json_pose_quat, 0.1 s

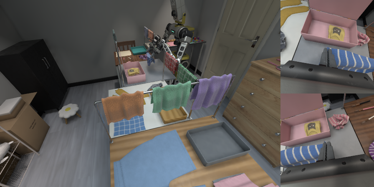R 414 -92 1009, 68 -1 -73, -1 -100 0, 2. L 415 110 1008, 68 -1 -73, -1 -100 0, 2. Base. Camera 802 1453 1583, -12 -76 -64, -98 21 -6
{"right": {"position": [0.414, -0.092, 1.009], "rotation": [0.002, 0.930, -0.005, 0.368], "gripper": 0.002}, "left": {"position": [0.415, 0.110, 1.008], "rotation": [0.001, 0.931, -0.004, 0.365], "gripper": 0.002}, "base": [0.000, 0.000, 0.000]}

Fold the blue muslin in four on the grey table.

{"right": {"position": [0.413, -0.092, 1.008], "rotation": [0.003, 0.930, -0.006, 0.368], "gripper": 0.003}, "left": {"gripper": 0.003}}
